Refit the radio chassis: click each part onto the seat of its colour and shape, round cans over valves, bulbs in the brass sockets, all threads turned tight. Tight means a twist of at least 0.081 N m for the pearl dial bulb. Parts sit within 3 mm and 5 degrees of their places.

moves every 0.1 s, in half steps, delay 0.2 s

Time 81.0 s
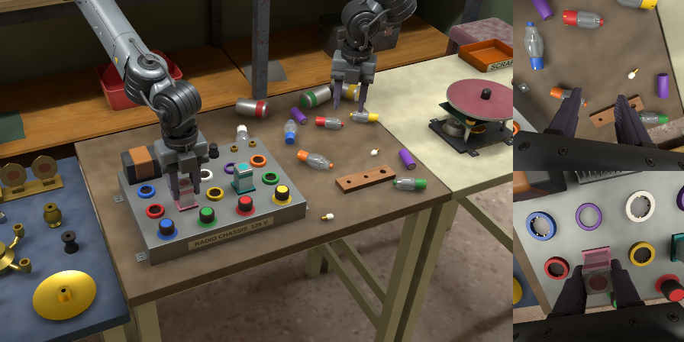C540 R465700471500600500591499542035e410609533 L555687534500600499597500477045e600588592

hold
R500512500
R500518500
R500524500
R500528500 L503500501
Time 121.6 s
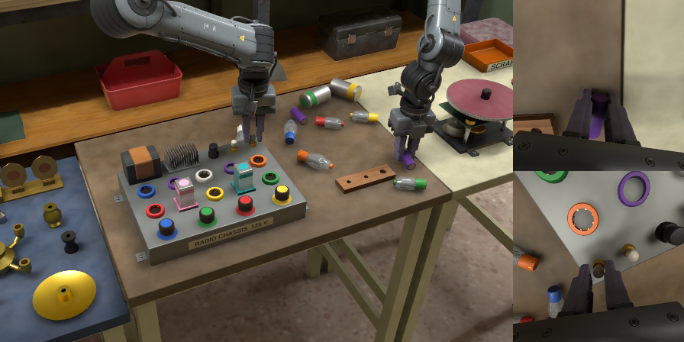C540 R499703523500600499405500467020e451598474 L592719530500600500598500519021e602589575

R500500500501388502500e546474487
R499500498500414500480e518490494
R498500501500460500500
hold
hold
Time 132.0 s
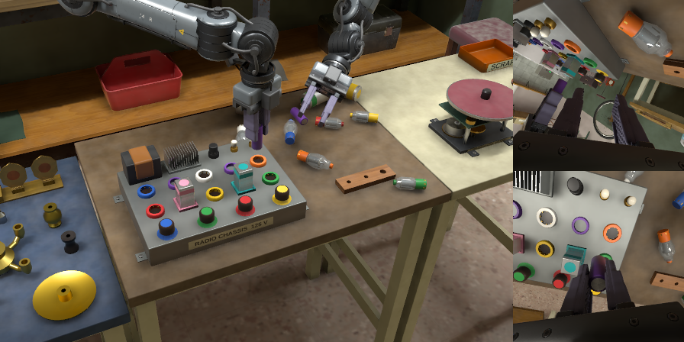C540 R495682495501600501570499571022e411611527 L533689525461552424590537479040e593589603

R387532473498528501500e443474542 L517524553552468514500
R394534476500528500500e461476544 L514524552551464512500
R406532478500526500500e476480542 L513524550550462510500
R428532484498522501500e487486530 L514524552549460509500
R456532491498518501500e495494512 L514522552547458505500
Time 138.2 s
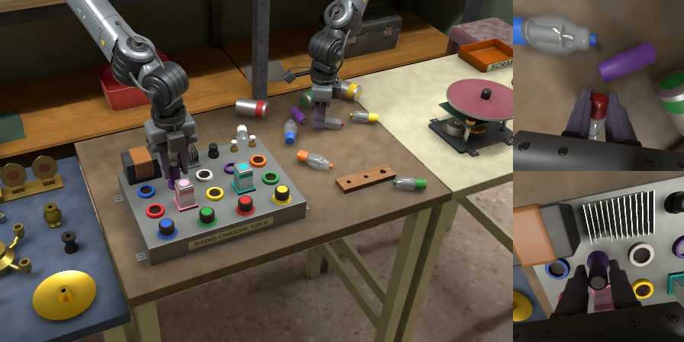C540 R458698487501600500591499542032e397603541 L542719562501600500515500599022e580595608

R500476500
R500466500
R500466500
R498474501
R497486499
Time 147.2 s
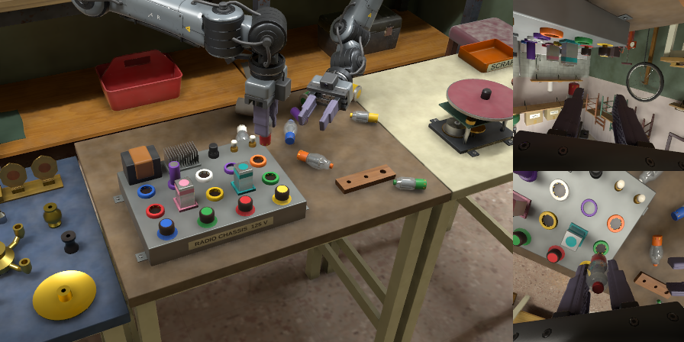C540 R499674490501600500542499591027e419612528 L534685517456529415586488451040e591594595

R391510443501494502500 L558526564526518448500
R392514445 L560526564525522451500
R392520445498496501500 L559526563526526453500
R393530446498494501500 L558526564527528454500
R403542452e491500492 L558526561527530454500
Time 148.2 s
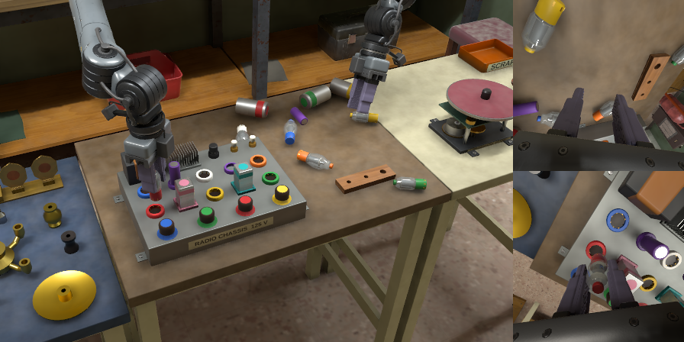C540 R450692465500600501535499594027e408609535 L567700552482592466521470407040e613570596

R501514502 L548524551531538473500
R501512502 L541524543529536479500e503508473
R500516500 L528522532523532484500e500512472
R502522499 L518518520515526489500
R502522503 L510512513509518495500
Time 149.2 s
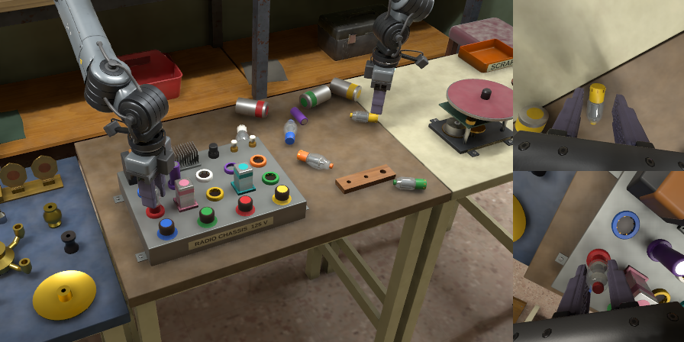C540 R450699465499600500535501594027e403608530 L580708567500600500473500404040e613572589

R501522502 L499520503500490500500
R501526502 L498530504500488500500
R502528503 L500534504500492500500
R502524503 L501534502500494500500
R501518502 L502528499
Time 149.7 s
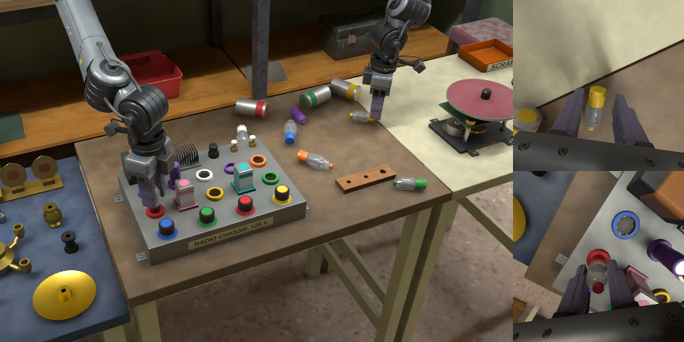C540 R450699465499600500535501594027e404608530 L579714567500600500480500402040e611577588

R501510502 L503518501
R501502502
R501498502
hold
R501496502
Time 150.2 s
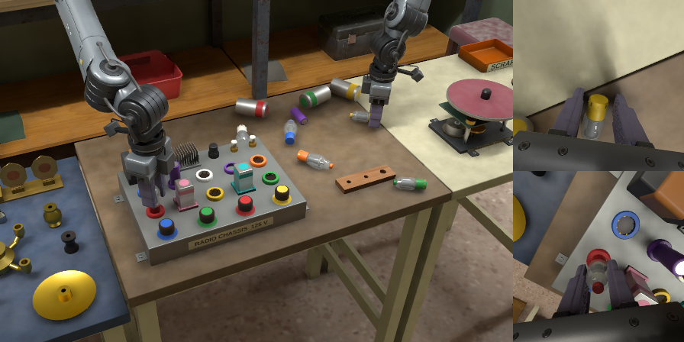C540 R450699465499600500535501594027e403608530 L580719567500600500482500402040e609580586

hold
L498500501500500500460
hold
hold
L500502500
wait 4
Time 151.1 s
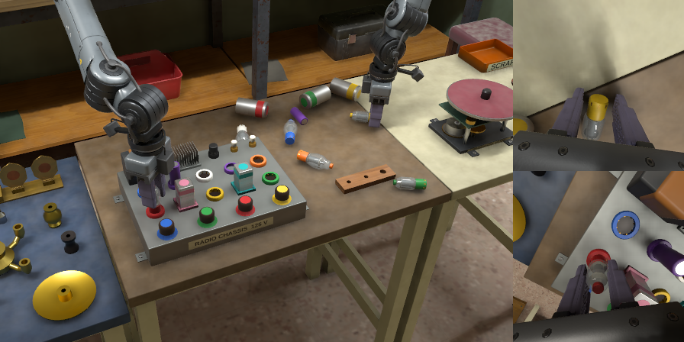C540 R450699465499600499535501594027e403608530 L580719567500600500482500402029e608580586

hold
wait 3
R501496502502500499520 L494474497
L487446489498498501500
L479444475495488503500
L466454462489476509500
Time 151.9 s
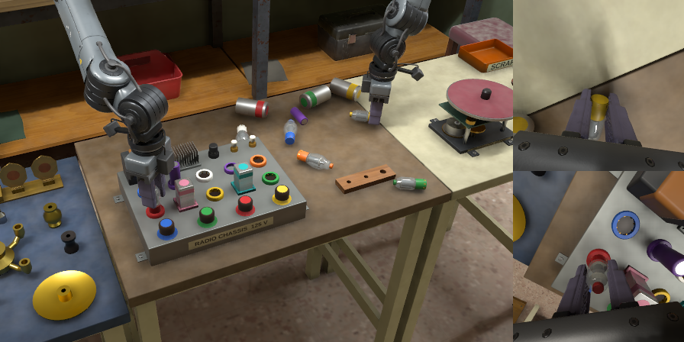C540 R450699465499600500535501594027e403608530 L579714566500600500482500402022e611576588

L452458449478468515500
L446460439471462521500
L440466433467460526500
R500496500 L438468429467460531500
R500472500 L439470431467460535500e491512508
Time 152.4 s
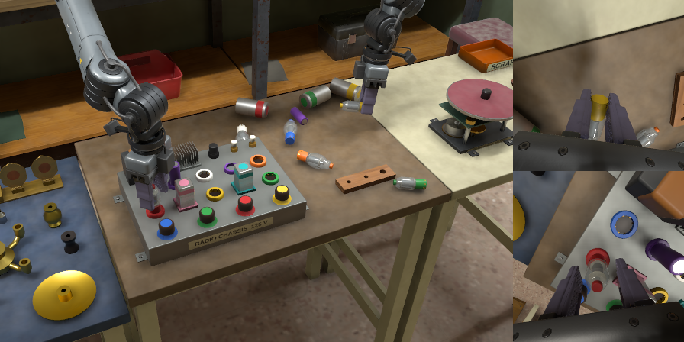C540 R450698465500600500535500594047e404608531 L567702553489597480511481402022e612572593

R504444502 L442472432466462538500
R519422512 L440472433467466540500
R536416526500502500500 L441474435468468541500
R562432543500504500500 L443474434470470545500
R586454557500506500500 L441474435472472548500
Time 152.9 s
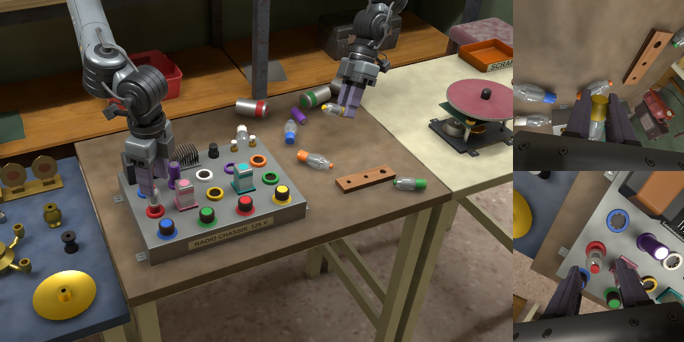C540 R453684467500600500535500594047e413609541 L550694534471578445554466423022e607579595

R596472562500506500500 L443476434471476549500
R597482564500504500500 L444476435472480551500
R598488566502504499500 L446476439472484551500
R600490565502506499500 L450476441472486551500
R602494564502506499500 L456478447473490546500
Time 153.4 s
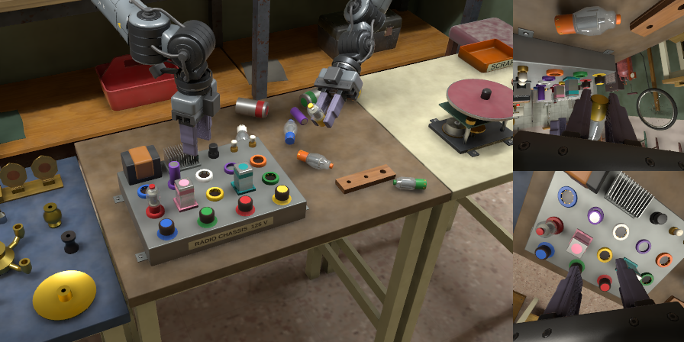C540 R477674483500600500539501592047e410609537 L534687515458542420583482447022e593593594

R601498562500504500500 L462482455474496538500
R605500562500504500500 L474486467474498527500
R603500558502506499500 L483490475477500516500
R597502548 L491494489488500507500
R588504532501502497500
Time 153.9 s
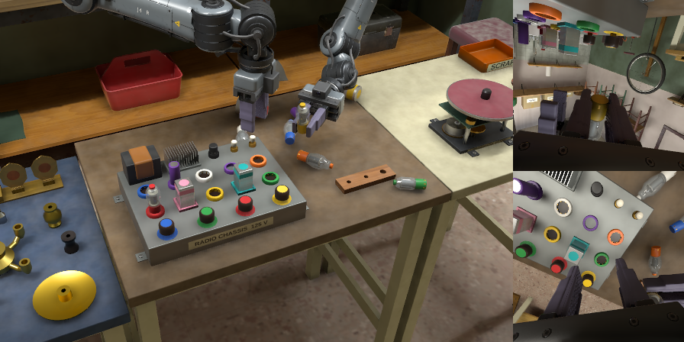C540 R505673501499600500544501590047e422613524 L524682503454504411589500454022e573606589

R571506510 L500500500
R548506491500500500460
R524504489500500500460
R507502496502500499460 L500500500
hold
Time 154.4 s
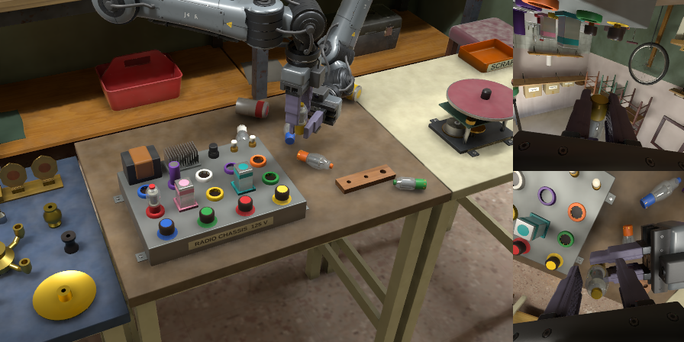C540 R525674505500600500546500589047e437613518 L524681502454500411589500454022e572606589

hold
hold
hold
R500500500500500500460
R501498502500500500468
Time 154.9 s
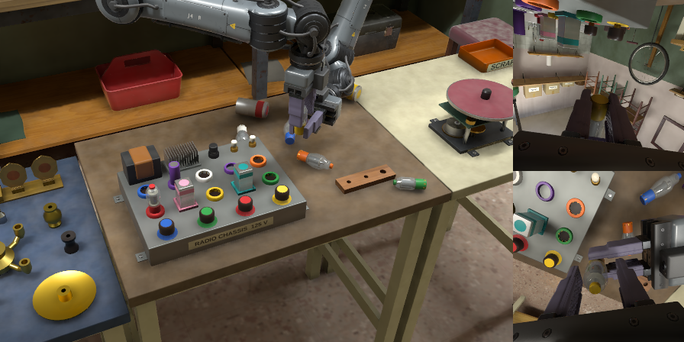C540 R525675505500600501546499589038e437613519 L524681502454500411589500454022e572606589

R501498502
hold
L498500497500500500500
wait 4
L499500498500500500515
hold
hold
hold
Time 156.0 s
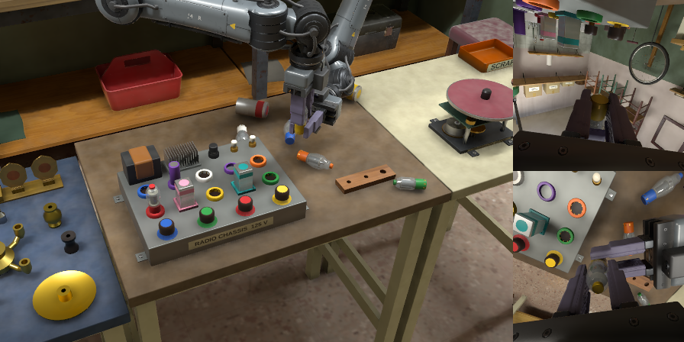C540 R525675504500600500546500589027e437613519 L524681502454500411589500454022e572606589

hold
hold
R490500490 L505500509502500499503
R468498472500498500500 L515502526505500497500
R441498458500494500500 L530508531515500489500e547476514
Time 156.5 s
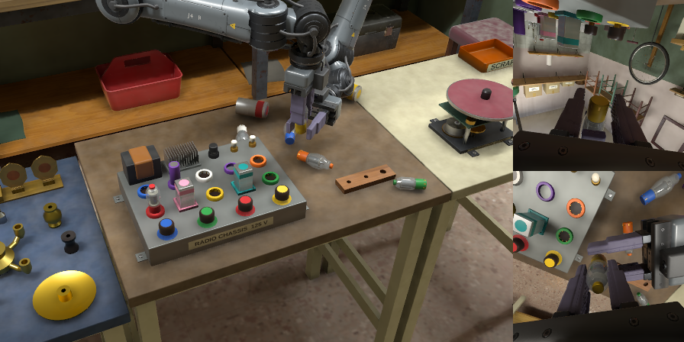C540 R525674504500600501546499589027e436613519 L524681502454500411589500454040e573606589

R417498449500494500500 L545516522524502477500
R402500443498492501500 L561520506530504464500
R398506443498492501500 L572526500533508453500
R397518446500494500500 L581528500532512447500
R400532447500494500500 L585530495532516447500
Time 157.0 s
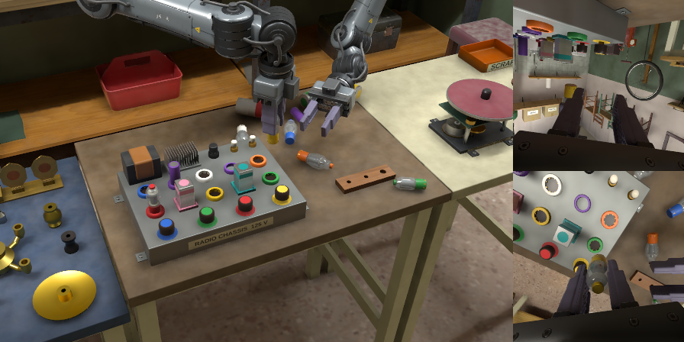C540 R504674491500600500541500591027e420612526 L536685507456528415587490452040e593594591

R411548454498492501500 L586530492531520450500
R434564466498494501500e459494468 L588528488531524450500
R461568481500496500500 L586530489532526451500
R482558489 L588530488531528454500
R496542498 L585528490533532458500
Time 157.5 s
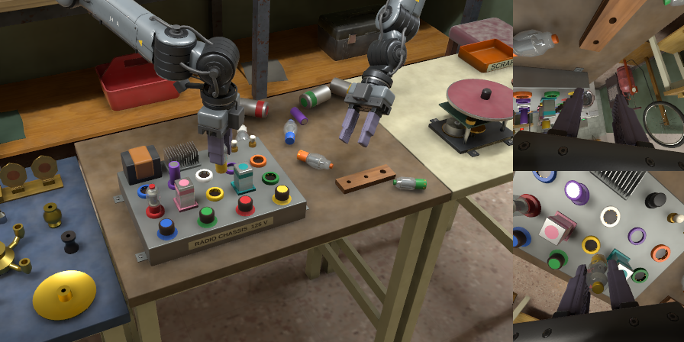C540 R481687480500600500535500594027e409610524 L559693506467571437565469431040e609581583

R500526500 L586528489534534459500
R500516500 L583528487536536463500e509490423
R498512501 L579528489538538466500e500496412
R500514500 L573526490536538470500
R502520499 L560526493533534474500
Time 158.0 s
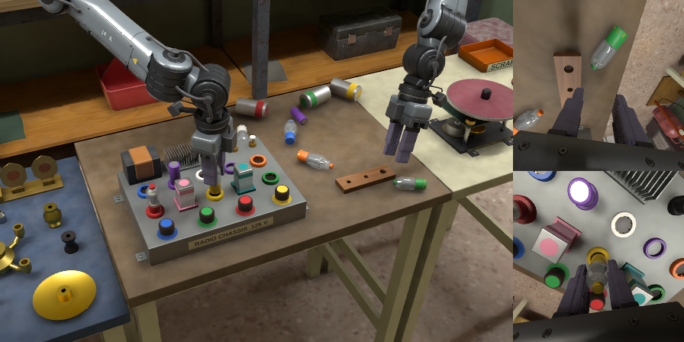C540 R479696479500600500534500594027e408610519 L583701503485595472526477406040e613577564

R501518502 L545524495528530481500
R501512502 L528522496519526489500
L515516498510518494500
hold
hold
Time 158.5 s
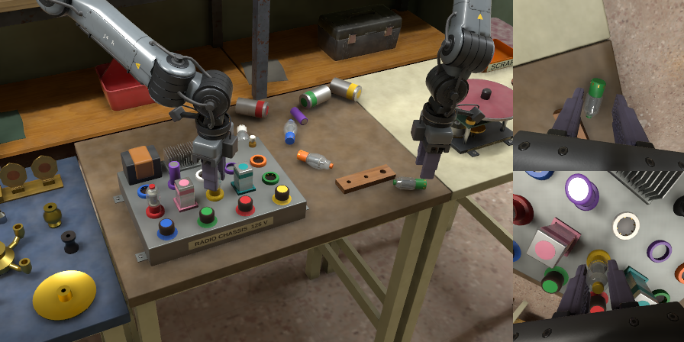C540 R480699478498600500534500594027e409610517 L597707501500600499494499400040e607580548

L498500501500500500500
hold
R499514503 L498508501
R499522503 L498522501
R499526503 L497534502
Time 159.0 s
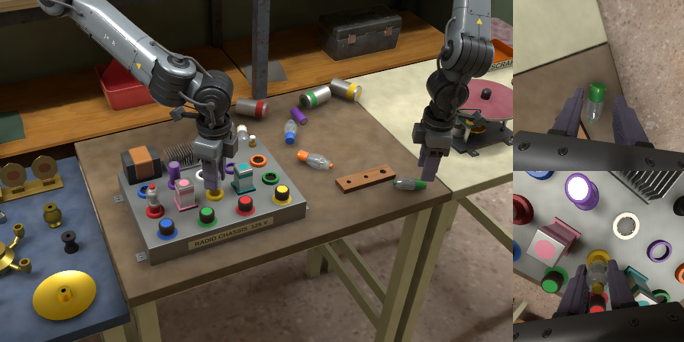C540 R480699478498600500534500594027e409610517 L597709501500600500492500400040e606580547

R499528503 L501538502
R499524503 L503534501
R499518503 L504528502
R499510503 L501516502
R499502503 L501506502
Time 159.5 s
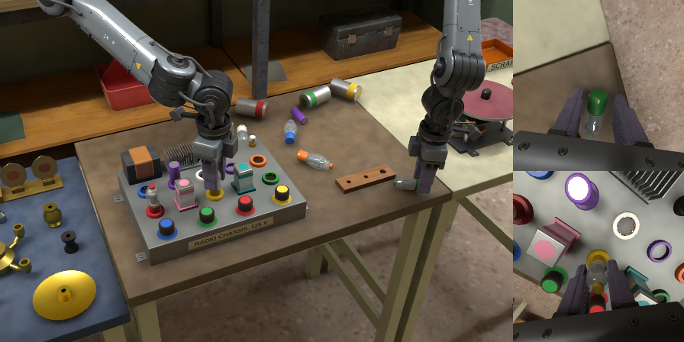C540 R480699478498600500534500594027e409610518 L597718501500600500492500400040e599586544

R499498503
R499496503
hold
L500500500500500500460
hold
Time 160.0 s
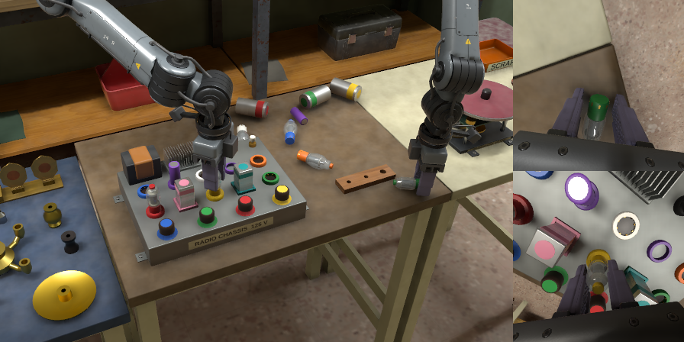C540 R480699478499600500534500594027e408611518 L597719501500600500493500400040e599587543

hold
hold
hold
hold
hold
hold
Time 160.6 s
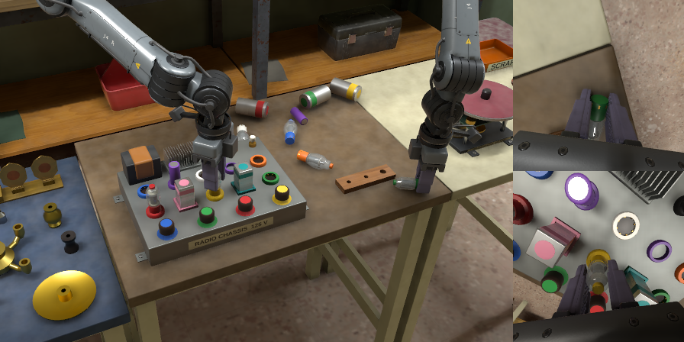C540 R480699478499600500534500594027e408610518 L597719501500600500492500400022e599587543

hold
hold
R499496503501500497520 L492474502
L483450503500498500500
L472446504495490503500
L452452505489480509500
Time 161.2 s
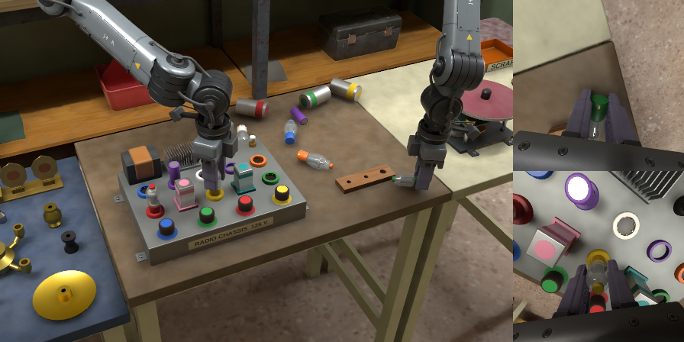C540 R480699478499600500534500594027e408610518 L595713501501600500493500400022e603583546

L438460508481470515500e532480560
L430462503471464521500e528484572
L423464503467462526500e521490580
R500498500 L420468502464464530500e510496577
R500480500 L419470503464464534500
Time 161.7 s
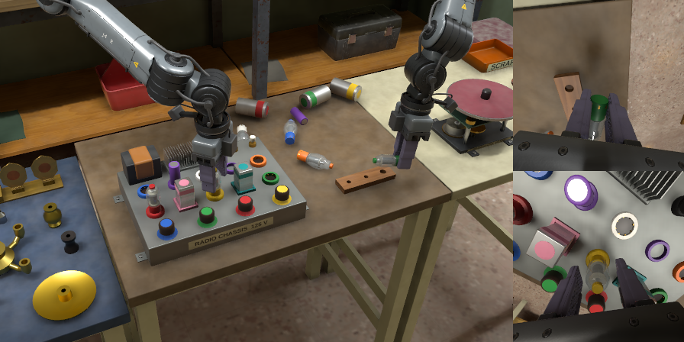C540 R480698479500600500534500594047e408610518 L578701503488597477523480405022e612578564

R500460500 L420470502466466538500
R501442502 L423472503467468540500
R505432504 L423474503467470542500
R520432519500504500500 L423476503468472544500
R538438534500506500500 L422476501469474546500
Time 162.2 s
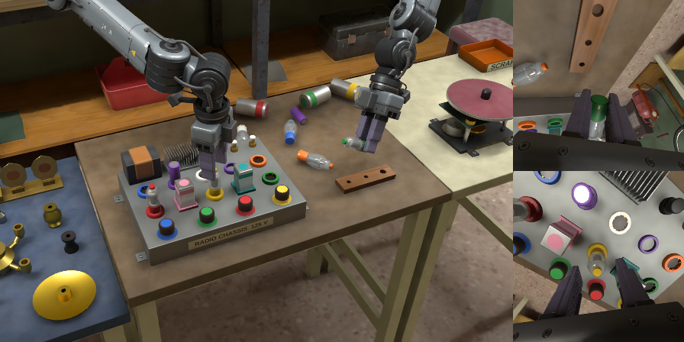C540 R480686479500600500534500594047e410610527 L556693503469576443561469427022e609581580

R553454543500506500500 L427476501469478546500
R563468549500506500500 L427476501468480549500
R567480552500506500500 L429476502469484550500
R568486553500506500500 L434476501471488549500
R570492554500506500500 L444478495471492542500e424550500
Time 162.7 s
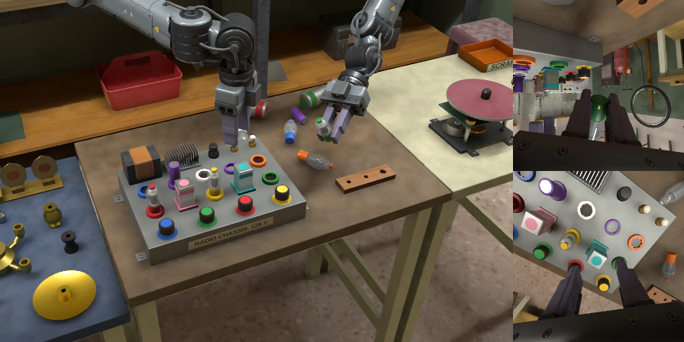C540 R495674491501600500540500592047e416611529 L536686504457538418585486449022e594594589

R571496551500506500500 L453484495473496537500e423548494
R571500547500506500500 L464486493474498527500
R568502542500506500500 L477490492478500515500
R563504526 L490494494487500505500
R557506506502502499500
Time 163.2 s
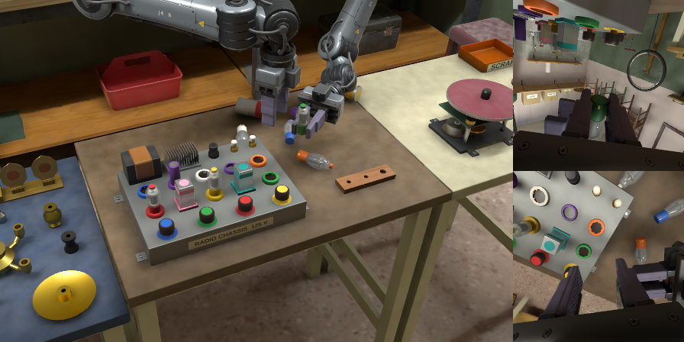C540 R514673505500600500545500589047e427613521 L524682502454502411589500454022e574606588

R544506496 L500500500
R529504490500500500460
R516502491500500500460
R505500497500500500460
R500500500500500500460
